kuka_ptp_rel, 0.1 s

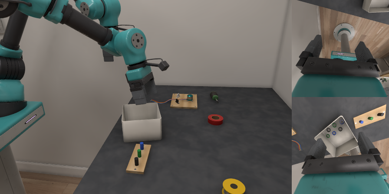R joints -26 52 84 -39 49 -116, 726 9 166, 24 -8 -97, -22 -98 3, 91. L joints -17 22 109 -23 57 30, 557 200 265, 0 0 -100, 0 -100 0, 94. Camera 851 -706 470, -16 91 -39, 99 15 -4

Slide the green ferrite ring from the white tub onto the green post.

R: PTP_REL {A1 0.30, A2 1.29, A3 0.38, A4 -0.49, A5 -3.56, A6 -5.86}
